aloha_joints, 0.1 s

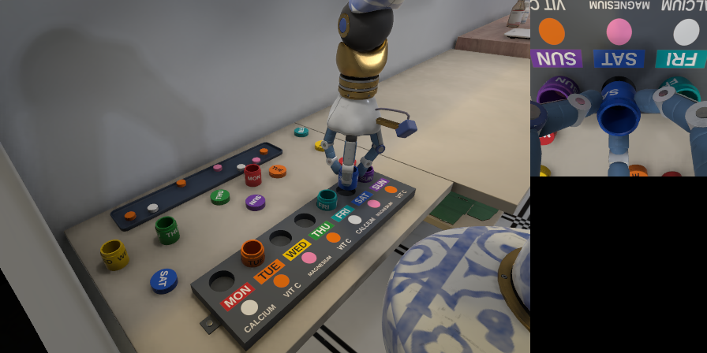R joints 4 22 -13 128 10 31 -84, 402 -97 62, 1 0 -100, 50 86 0, 29, tips 0 -23 146, 20 11 146, -18 10 146. Torso joints 511. Base. Camera 132 347 395, 62 -55 -56, -69 -72 -5
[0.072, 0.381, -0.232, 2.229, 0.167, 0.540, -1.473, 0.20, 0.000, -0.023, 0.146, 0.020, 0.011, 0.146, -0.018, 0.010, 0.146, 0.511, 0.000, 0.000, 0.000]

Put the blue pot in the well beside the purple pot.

[0.075, 0.397, -0.227, 2.227, 0.172, 0.526, -1.476, 0.10, 0.000, -0.012, 0.141, 0.005, 0.003, 0.139, -0.003, 0.001, 0.138, 0.511, 0.000, 0.000, 0.000]
